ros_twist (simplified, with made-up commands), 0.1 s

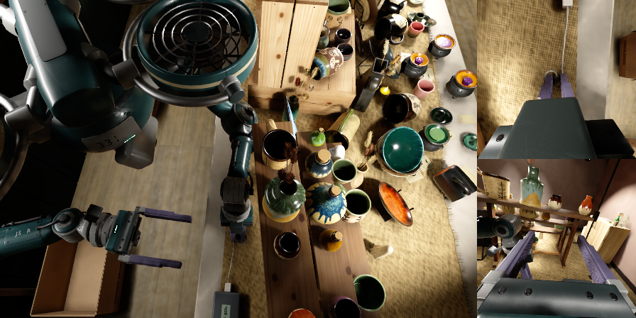R 426 33 268, 62 79 -1, 78 -61 12, 80. L 441 149 16, 26 -15 -95, -50 -87 0, 14. Camera 568 104 863, -36 18 -91, 50 86 -3

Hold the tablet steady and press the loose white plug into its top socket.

right_twist: {linear: {x: 0.000, y: 0.000, z: 0.000}, angular: {x: 0.00, y: 0.00, z: 0.00}}
right_gripper: {position: 0.080}
left_twist: {linear: {x: 0.000, y: 0.000, z: 0.000}, angular: {x: 0.00, y: 0.00, z: 0.00}}
left_gripper: {position: 0.014}
